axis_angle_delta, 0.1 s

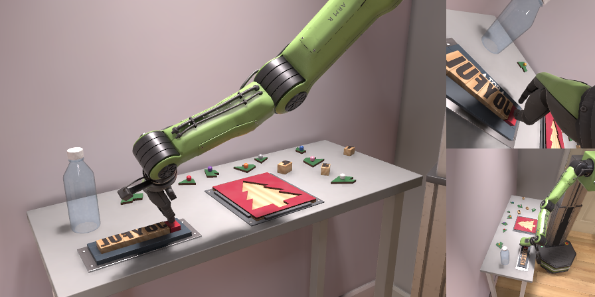R 308 -561 40, -33 11 -94, -39 -92 3, 5, tips 16 35 123, 15 67 125, 6 43 74, -10 40 66. Base. Camera 905 67 491, -74 -58 -33, -61 79 -3

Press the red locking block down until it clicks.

position: -0.6 0.3 -0.5; rotation: 0.49 0.85 0.18 0.9; gripper: 6.7; thumb: 0.2 -5.5 -0.5; index: 0.0 1.8 0.0; middle: 0.0 0.0 0.0; ring: 0.0 0.0 0.0
base: 0.0 0.0 0.0
